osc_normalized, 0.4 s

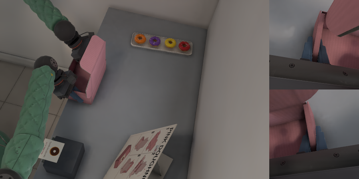R 679 142 827, 60 -10 -79, -17 -99 0, 10. L 710 340 829, 61 -11 -79, -17 -99 0, 9. Base. Camera 879 -497 1889, 2 56 -83, 99 8 8

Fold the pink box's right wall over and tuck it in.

[0.005, 0.004, 0.003, -0.013, -0.006, -0.002, 0.64, 0.002, 0.001, -0.003, 0.000, 0.000, 0.000, 0.89, 0.000, 0.000, 0.000]
